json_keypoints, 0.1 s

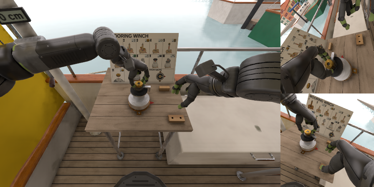R 407 -144 172, 0 34 -94, 100 1 0, 56, tips 15 11 124, 24 83 126, 6 82 125, -10 40 66, -22 40 59. L 517 8 151, 0 1 -100, -57 82 1, 39, tips 15 -20 124, 24 -73 125, 6 -74 125, -10 -41 63, -22 -39 55. Base. Head 0 38. Camera 155 -1 471, 68 0 -74, 0 -100 0
{"right": {"points": [407.6, -185.1, 285.2, 369.2, -144.4, 172.3, 445.7, -143.7, 172.5], "thumb": [15.2, 11.1, 124.4], "index": [24.1, 82.6, 125.5], "middle": [6.3, 82.5, 125.4], "ring": [-9.8, 40.0, 65.6], "little": [-21.5, 39.6, 59.1]}, "left": {"points": [517.3, 6.6, 270.8, 500.5, 31.7, 151.0, 533.8, -16.5, 150.6], "thumb": [15.4, -20.1, 124.3], "index": [24.0, -73.5, 125.1], "middle": [5.9, -73.8, 125.0], "ring": [-10.0, -40.9, 62.9], "little": [-21.9, -39.4, 55.1]}, "base": [0.0, 0.0, 0.000], "head": [0.002, 0.671]}

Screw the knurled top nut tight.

{"right": {"points": [408.0, -184.9, 285.2, 369.5, -144.2, 172.4, 446.1, -143.5, 172.5], "thumb": [15.3, 10.3, 124.4], "index": [24.1, 82.8, 125.5], "middle": [6.2, 82.6, 125.4], "ring": [-9.8, 39.9, 65.6], "little": [-21.3, 39.5, 58.8]}, "left": {"points": [517.6, 6.8, 270.5, 493.4, 22.6, 150.5, 541.8, -8.8, 150.5], "thumb": [15.3, -20.2, 124.3], "index": [24.2, -72.9, 125.1], "middle": [6.1, -72.7, 125.0], "ring": [-10.0, -40.4, 64.9], "little": [-20.6, -38.1, 57.8]}, "head": [0.005, 0.672]}
